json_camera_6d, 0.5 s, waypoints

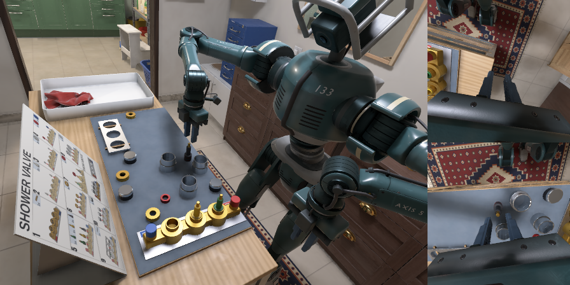R -82 -23 898, -13 79 59, 63 53 -57, 31. L 204 227 593, -13 79 60, 54 56 -63, 24. Base. Camera 649, 13 -79 -59
{"right": {"position": [-0.082, -0.023, 0.898], "rotation": [0.769, -0.299, 0.565, 0.627, 0.530, -0.572], "gripper": 0.031}, "left": {"position": [0.204, 0.227, 0.593], "rotation": [0.834, -0.238, 0.497, 0.536, 0.564, -0.629], "gripper": 0.024}, "base": [0.000, 0.000, 0.000]}

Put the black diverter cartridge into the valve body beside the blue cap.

{"right": {"position": [-0.092, 0.021, 0.932], "rotation": [0.769, -0.299, 0.565, 0.627, 0.530, -0.571], "gripper": 0.031}, "left": {"position": [0.204, 0.227, 0.593], "rotation": [0.834, -0.238, 0.497, 0.535, 0.563, -0.629], "gripper": 0.024}, "base": [0.000, 0.000, 0.000]}
